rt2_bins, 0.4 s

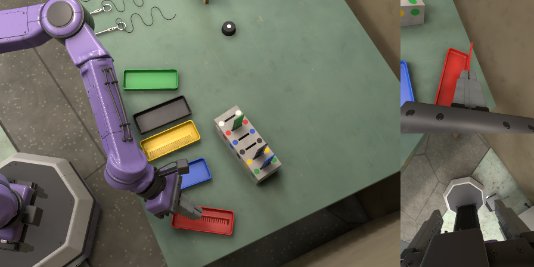R 357 -85 216, 0 0 -100, 0 -100 0, 94. L 668 -2 89, 71 -24 -66, 1 -94 35, 2. Camera 694 -160 1098, -4 33 -94, 99 15 1

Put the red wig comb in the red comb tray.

0 128 128 128 128 128 128 0 128 128 122 128 128 129 255
